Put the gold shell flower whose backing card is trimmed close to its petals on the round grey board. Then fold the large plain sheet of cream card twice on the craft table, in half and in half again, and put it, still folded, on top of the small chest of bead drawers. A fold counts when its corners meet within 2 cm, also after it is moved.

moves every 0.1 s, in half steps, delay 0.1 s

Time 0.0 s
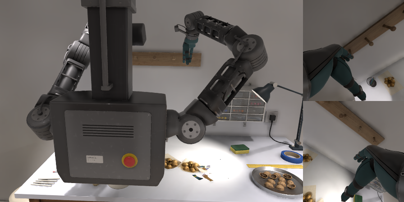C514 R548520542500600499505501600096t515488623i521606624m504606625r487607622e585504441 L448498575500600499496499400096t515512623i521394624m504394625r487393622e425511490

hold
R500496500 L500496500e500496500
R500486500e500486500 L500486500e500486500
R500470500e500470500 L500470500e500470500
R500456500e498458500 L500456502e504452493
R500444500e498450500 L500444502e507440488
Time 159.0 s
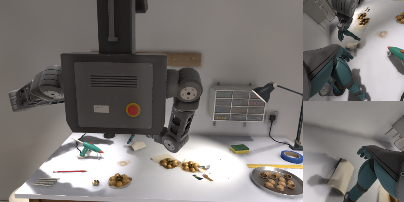C514 R482647567501600500573499569096t515469612i521622614m504621616r487622613e531606488 L418623571494600499400494501096t515511624i521396624m504395625r487395622e350564499

R499534502t500505503i500495503m500496502r500496503
R500532502t500504502
R500524500t500502501i500495502m500496501
R500512500t500494496i501500500m500499500
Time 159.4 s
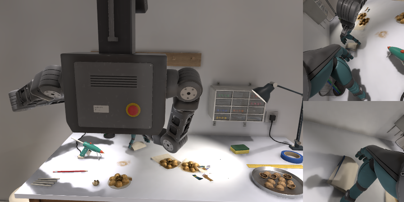C514 R482653568501600501573498568096t515479618i521614619m504615621r487615617e529606487 L418623571494600499400494501096t515511624i521396624m504395625r487395622e350564499

Rt500499499i500501500
Rt500509503i500496502m500498501
Rt500524508i499488504m500494502
Rt500504503i500495503m500495503r500494503
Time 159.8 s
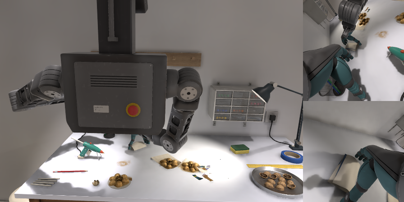C514 R482655568501600501573498568096t515479618i521613620m504613621r487615617e529606487 L418623571494600499400494501096t515511624i521396624m504395625r487395622e350564499

R500502500t500503503i500493504m500490504r500488504
R502504501t500501502i500495503m500491503r500488504
Rt500508502i500490502m500491501r500490502
Rt500511502i500491501r500493501
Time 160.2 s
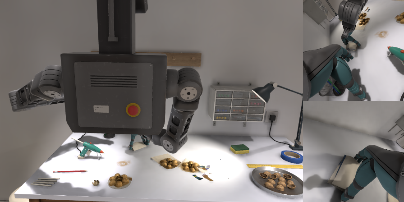C514 R482655568501600501573498568096t515487623i521605625m504603625r487605621e529606487 L418623571494600499400494501096t515511624i521396624m504395625r487395622e350564499

Rt500501500i500499500m500495500r500494500
Rm500494501
Rt500510504i500494502m500497501r500496500
Rt500512505i500493502
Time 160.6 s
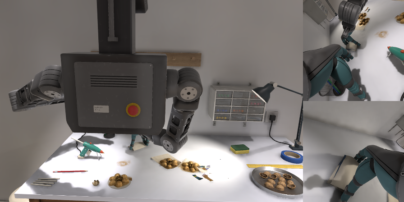C514 R482655568501600501573498568096t515485621i521603625m504601625r488597621e529606487 L418623571494600499400494501096t515511624i521396624m504395625r487395622e350564499

Rm500497500
hold
Rt500510503i500493501
hold
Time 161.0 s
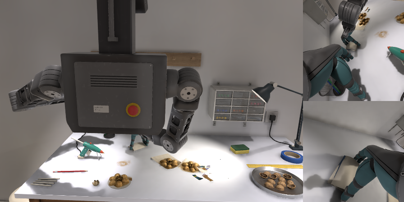C514 R482655568501600501573498568096t515488623i521602625m504601625r488594622e529606487 L418623571494600499400494501096t515511624i521396624m504395625r487395622e350564499

hold
R500496500
R500492500
R500484500
R500480500e508498508
R500472500
